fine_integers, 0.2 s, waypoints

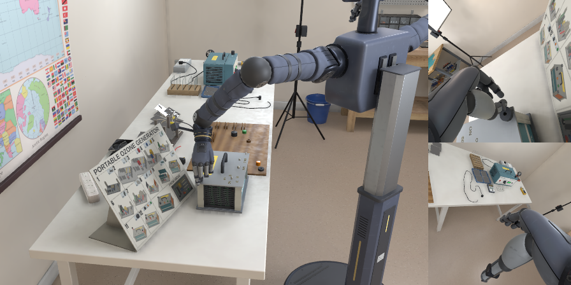R 357 -407 547, 0 0 -100, 100 0 0, 96, tips 15 -12 123, 21 106 124, 4 106 125, -13 107 122, -28 104 102. L 185 678 135, -2 3 -100, 79 -61 -3, 0, tips 15 -41 123, 16 -60 125, 6 -44 74, -10 -40 66, -21 -39 59. Base. Camera -927 1446 909, 72 -55 -42, -60 -80 0
35746,-40678,54723,22186,22190,-3,9600,1493,-1205,12306,2112,10565,12424,394,10633,12532,-1255,10669,12162,-2816,10436,10223,18489,67759,13490,-27886,-13666,85,0,1531,-4060,12290,1562,-5982,12503,578,-4389,7407,-1002,-3978,6603,-2148,-3881,5941,0,0,0

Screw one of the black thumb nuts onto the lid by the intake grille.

35563,-40640,54769,22216,22220,3,9600,1492,-1200,12307,2112,10562,12425,393,10631,12533,-1256,10666,12164,-2816,10434,10224,19831,66131,13100,-27735,-14543,70,5204,730,948,12149,1468,-7125,12510,661,-4400,7455,-1015,-3986,6580,-2100,-3877,5982,2,-3,-1
